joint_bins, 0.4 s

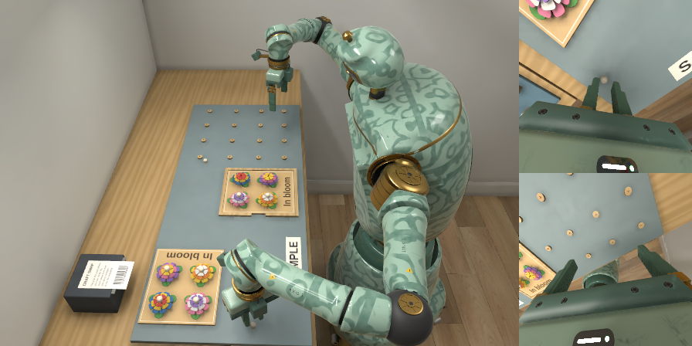R joints 117 72 -76 133 -121 133 34, 405 -295 141, -1 -1 -100, -32 -95 1, 110. L joints 123 85 -102 111 129 -112 2, 460 449 51, -1 -1 -100, -87 -49 1, 23. Torso joints 149. Base. Camera 407 907 924, 4 -73 -68, -100 -4 -2

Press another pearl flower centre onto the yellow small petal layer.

128 128 128 128 128 128 128 254 126 128 127 127 125 131 123 53 128 128 128 128
